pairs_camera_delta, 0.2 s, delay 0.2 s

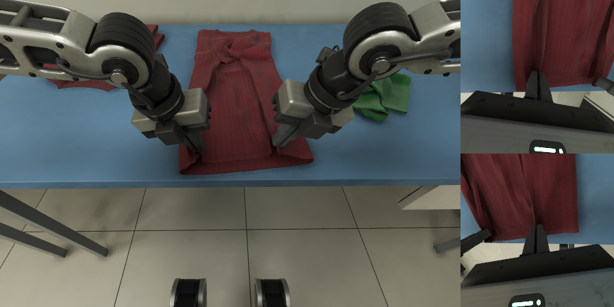R 97 -27 404, -30 45 84, 95 14 26, 2. L -66 -17 411, 25 46 85, 97 -11 -22, 3. Base. Head 0 52. Camera 1155, 0 -62 -79

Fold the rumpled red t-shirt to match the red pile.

R: position x=-18 y=+10 z=+0 rotation rx=+0.1 ry=-5.5 rz=+3.1 grip=-2 | L: position x=+5 y=+8 z=+0 rotation rx=+0.1 ry=+4.9 rz=-2.5 grip=-1 | base forward=+0 left=+0 turn_left=+0.0
